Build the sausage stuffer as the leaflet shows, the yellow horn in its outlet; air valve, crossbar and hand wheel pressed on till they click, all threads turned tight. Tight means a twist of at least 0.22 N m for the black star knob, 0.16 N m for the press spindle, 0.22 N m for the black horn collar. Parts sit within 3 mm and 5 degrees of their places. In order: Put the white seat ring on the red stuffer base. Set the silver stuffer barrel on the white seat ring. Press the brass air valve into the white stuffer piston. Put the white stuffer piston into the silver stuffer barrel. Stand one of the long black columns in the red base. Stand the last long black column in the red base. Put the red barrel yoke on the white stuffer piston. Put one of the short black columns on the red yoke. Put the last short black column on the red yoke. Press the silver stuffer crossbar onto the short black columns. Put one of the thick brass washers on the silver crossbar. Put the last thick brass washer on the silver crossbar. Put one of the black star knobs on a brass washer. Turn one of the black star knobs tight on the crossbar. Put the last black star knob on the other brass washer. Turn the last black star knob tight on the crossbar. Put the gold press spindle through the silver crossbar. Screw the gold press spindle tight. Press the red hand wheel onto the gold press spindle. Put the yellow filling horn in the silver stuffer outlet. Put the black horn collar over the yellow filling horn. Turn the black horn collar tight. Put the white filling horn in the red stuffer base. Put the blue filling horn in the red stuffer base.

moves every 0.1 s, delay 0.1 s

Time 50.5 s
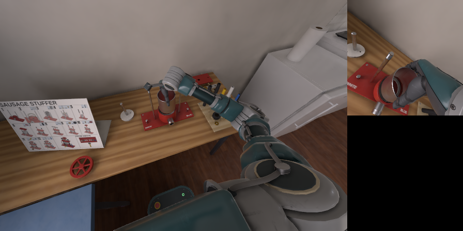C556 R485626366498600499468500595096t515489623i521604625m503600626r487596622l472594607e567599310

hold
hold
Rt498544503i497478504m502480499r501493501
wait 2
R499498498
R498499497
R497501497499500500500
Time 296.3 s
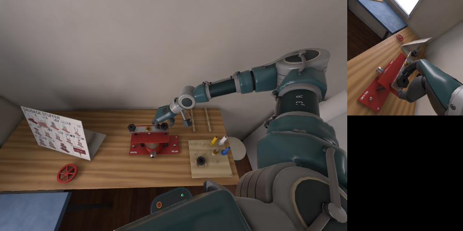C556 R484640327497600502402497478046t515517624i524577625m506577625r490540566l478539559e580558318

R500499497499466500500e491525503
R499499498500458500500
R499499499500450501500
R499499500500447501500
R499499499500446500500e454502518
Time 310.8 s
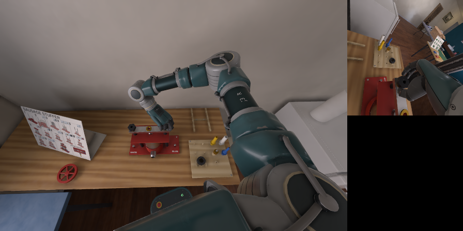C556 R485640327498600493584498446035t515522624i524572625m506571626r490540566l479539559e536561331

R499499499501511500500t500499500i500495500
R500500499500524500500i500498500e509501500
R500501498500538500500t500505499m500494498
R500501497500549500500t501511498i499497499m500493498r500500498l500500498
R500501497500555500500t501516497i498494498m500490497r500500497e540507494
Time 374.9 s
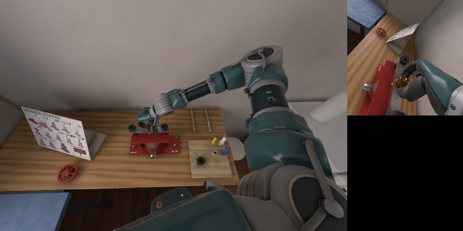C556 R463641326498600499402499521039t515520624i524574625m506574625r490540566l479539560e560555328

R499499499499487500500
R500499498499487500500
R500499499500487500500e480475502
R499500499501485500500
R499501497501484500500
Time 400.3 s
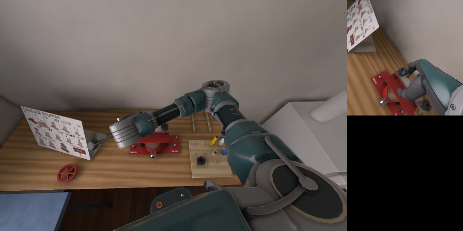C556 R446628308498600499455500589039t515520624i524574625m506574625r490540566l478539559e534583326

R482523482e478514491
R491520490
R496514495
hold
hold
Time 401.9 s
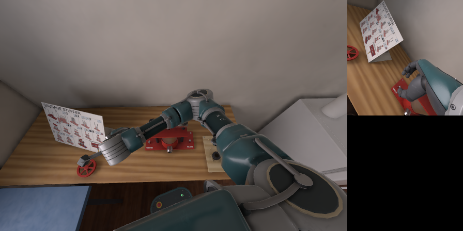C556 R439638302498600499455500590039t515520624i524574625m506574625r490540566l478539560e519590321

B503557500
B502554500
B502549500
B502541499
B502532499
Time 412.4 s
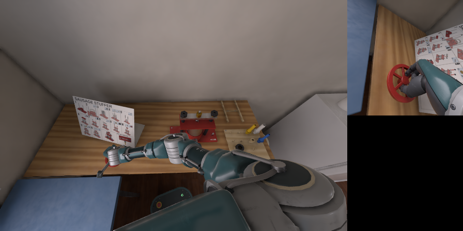C556 R405696302498600498416500554009t514532624i515567626m506544565r490541558l479540552e504617293

R543459519499511500500t504530487i506469487r499501499l500501499
R547459521499512500500t505534485i507466485r499502499
R549460522499512499500t505537482i507463482
R549461522499513499500t505539481i507462481e545488517
R549461522500514499500e543485515
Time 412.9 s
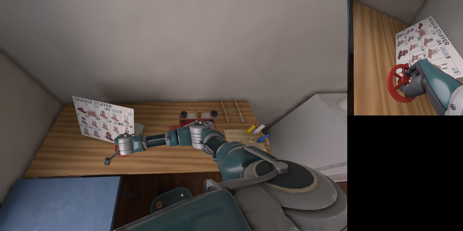C556 R427674313498600498428500569009t515532624i515567625m506545563r490543556l478542551e529614304

R549462523500514499500t505538481i507462481e542485512
R550463523499515499500e541485509
R551464522499516499500e540484507
R551464522500517499500e538482505
R551464523500519499500e536482502
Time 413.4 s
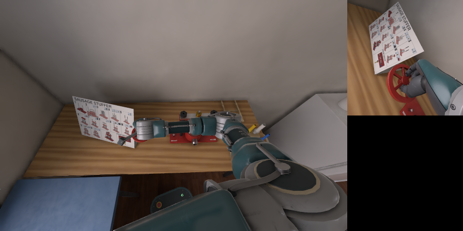C556 R458652327498600498452501588008t514533624i515567625m506545563r490543556l478542551e556604310

R552465523499520499500e535480501
R553467523499522499500e534480499
R554468523500523499500e533479498
R555470522500524499500
R557472520499524499500
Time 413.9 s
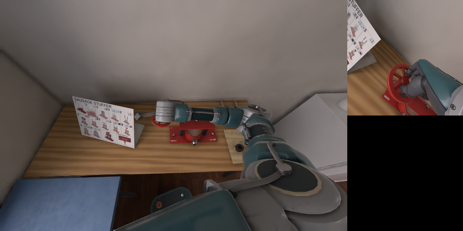C556 R484636338498600498485502599008t514533624i515567625m506545563r490543556l478542551e571596309

R559476517499524499500
R561480514500525499500
R562488508500524499500e536476482
R559496503500522499500e535474480
R549503500500518499500e528481480
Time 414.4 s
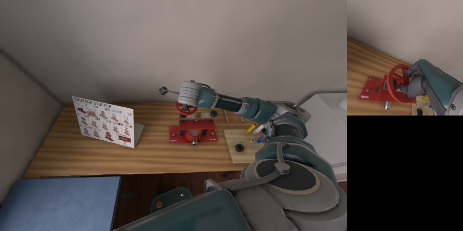C556 R516625347498600498529503596008t514533624i515567625m506545563r490543556l478542551e589585302

R535509499500513499500e519488484
R518513499500507499500
R505514499
R499509499
R499503498500500500500
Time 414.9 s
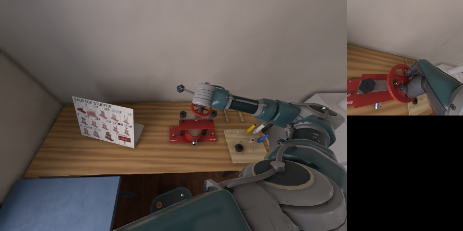C556 R532631348499600497548503588008t514533624i515567625m506545563r490543556l478542551e598580296

hold
hold
hold
hold
hold
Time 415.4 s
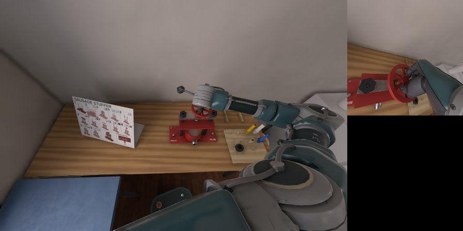C556 R532631348498600498548503588008t514533624i515567625m506545563r490543556l478542551e598580296

R494499498501500497500
R489497497503500494500
R490499497503500495500
R495500498
hold
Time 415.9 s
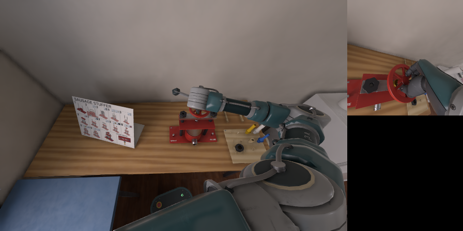C556 R529631347504600501548497588008t514533624i515567625m506545563r490543556l478542551e594583298

R501500498
hold
hold
hold
hold
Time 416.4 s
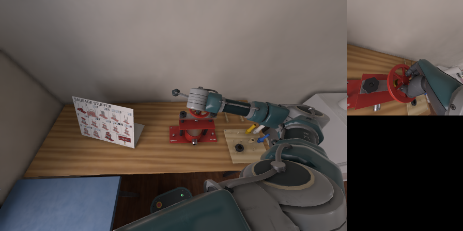C556 R530631347504600501548498588008t514533624i515567625m506545563r490543556l478542551e594583298

R498498499
hold
R498498498
R498499498
hold
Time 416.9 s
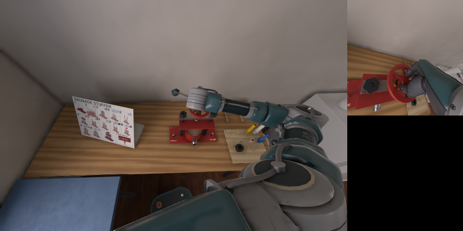C556 R529631347504600501548497588008t514533624i515567625m506545563r490543556l478542551e594584298

hold
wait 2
Rt507538481
hold
hold
R500499499501500501500
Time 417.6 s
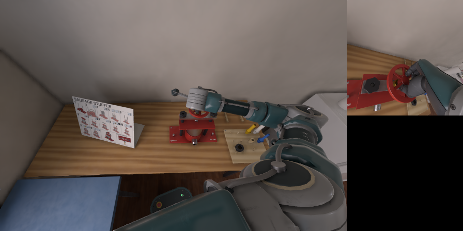C556 R529631347504600501548497588008t515533624i515567625m506545563r490543556l478542551e594584298

R501500499501500503500
R501500498502500504500
R502500498502500504500
R502502499
R499499499500500500500
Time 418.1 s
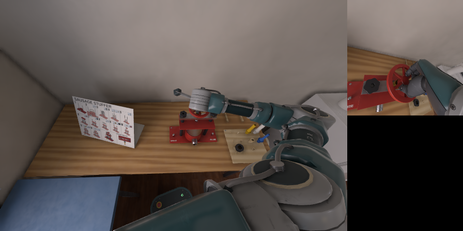C556 R530631347499600503548498588008t517532624i515566625m506545563r490543556l478542551e597582296

R499499499
hold
R500499498t503538481
hold
hold
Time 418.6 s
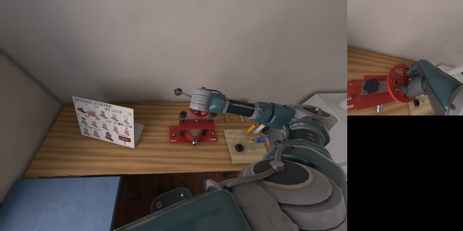C556 R530631347499600503548498588008t517532624i515566625m506545563r490543556l478542551e597582296

R500497499501500501500
R500494499
hold
R499499498
hold
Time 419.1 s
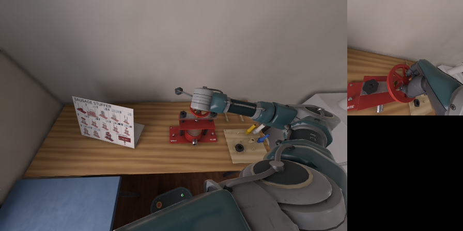C556 R530629347498600504548498588008t516533624i515567625m506545563r490543556l478542551e597581296

hold
hold
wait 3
R499497499499500498500
R499496498498500497500
R499498498
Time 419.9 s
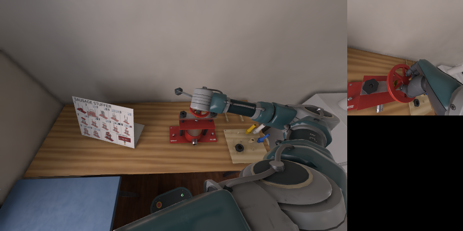C556 R530629347500600503548498588008t516533624i515567625m506545563r490543556l478542551e596582297

R499501498t503538481
hold
R499500499
hold
hold
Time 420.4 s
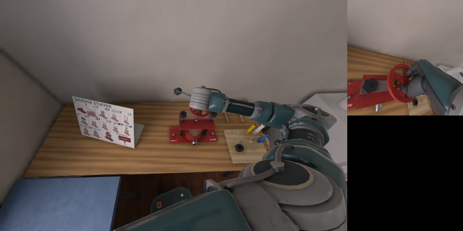C556 R530630347501600502548498588008t515533624i515567625m506545563r490543556l478542551e596582297

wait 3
R499500498
R499502498501500500500
R499503498
R499504499501500500500
R499504499
R499504499
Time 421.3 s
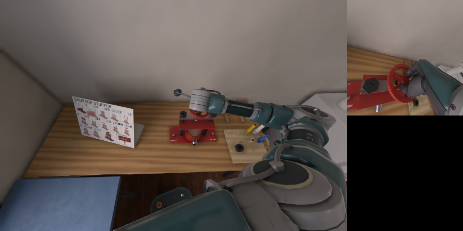C556 R530631347500600503548497588008t515533624i515567625m506545563r490543556l478542551e596583296

R499504499
R499504498
R499504498
R499504499
R499503499
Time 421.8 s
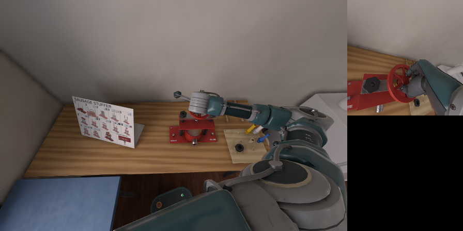C556 R530634347500600503548497588008t514533624i515567625m506545563r490543556l478542551e596584296

hold
hold
R499504499
R499508498
R499511498
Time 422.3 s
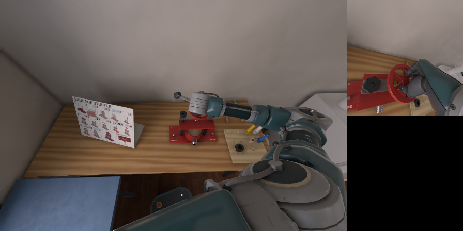C556 R530635348500600503548497588008t514533624i515567625m506545563r490543556l478542551e596584296

R499513499
R500514499
hold
hold
R499507499
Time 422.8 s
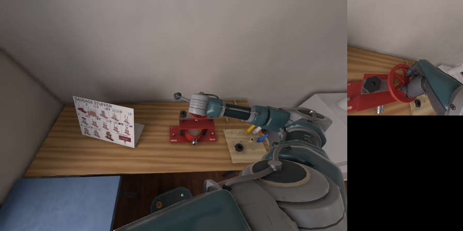C556 R530636349500600505548496587008t513533624i515567625m506545563r490543556l478542551e596585297

R499503499
R499499499
R499496499
hold
hold
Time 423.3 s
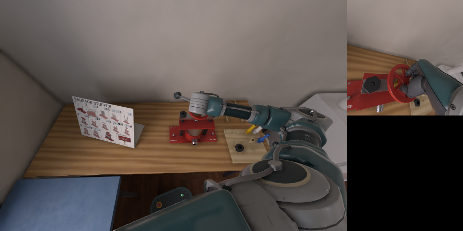C556 R530635347500600503548498588008t514533624i515567625m506545563r490543556l478542551e596584296

R499498499t504530487i505470488
R499499499t501511497i502489497
Rt500499500i499500500
Rt498499500i497501500
Rt499499500i499502500
Rt500499500i500502500
